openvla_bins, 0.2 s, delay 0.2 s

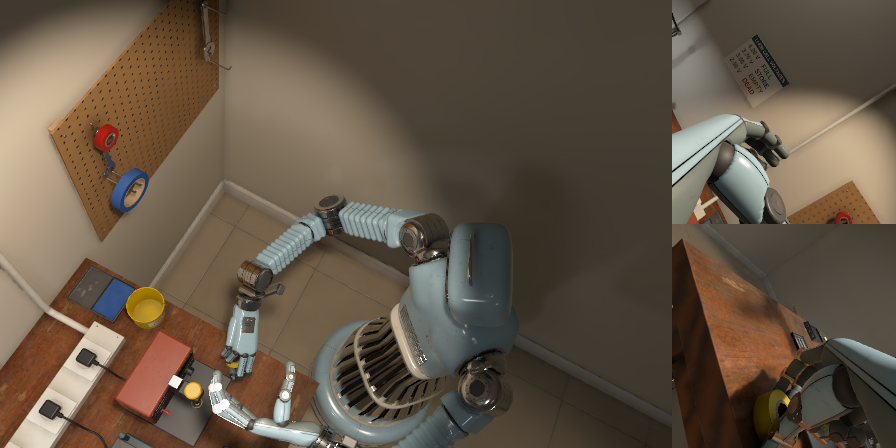R -266 352 1593, -48 42 77, 8 90 -43, 56, tips 16 53 128, 26 125 127, 7 126 127, -9 63 71, -21 60 63. L -149 274 1092, -14 -94 31, 98 -9 16, 108, tips 16 -23 126, 25 -155 127, 7 -155 127, -11 -156 122, -28 -156 103. Camera 1637, 18 -41 -90

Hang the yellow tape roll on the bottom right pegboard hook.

129 124 123 128 128 128 88 129 129 127 128 126 127 128 125 127 128 128 125 128 128 125 128 128 128 128 128 128 255 128 128 128 128 128 128 128 128 128 128 128 128 128 128 128
